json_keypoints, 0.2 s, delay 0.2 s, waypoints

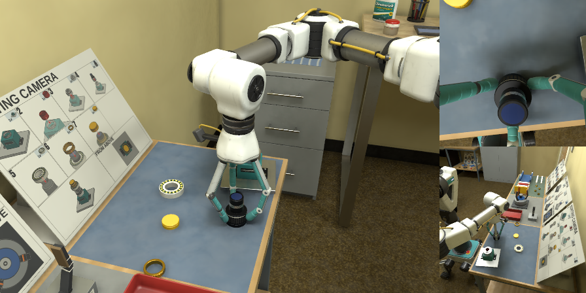R 447 -144 25, 0 1 -100, -63 -78 0, 43, tips 0 -27 200, 24 14 200, -24 14 200. Base. Camera 319 485 582, 21 -82 -52, -97 -25 0
{"arm": {"points": [446.6, -144.6, 145.0, 466.6, -119.5, 25.2, 426.8, -168.4, 24.9], "thumb": [0.0, -27.5, 199.8], "index": [24.3, 14.1, 199.9], "middle": [-24.3, 14.2, 199.8]}, "base": [0.0, 0.0, 0.000]}

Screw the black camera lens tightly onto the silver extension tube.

{"arm": {"points": [447.7, -145.0, 145.4, 461.8, -126.7, 25.5, 432.7, -161.9, 25.4], "thumb": [0.0, -12.1, 195.6], "index": [4.7, 2.9, 193.5], "middle": [-6.1, 3.0, 193.6]}, "base": [-0.8, 0.0, 0.000]}
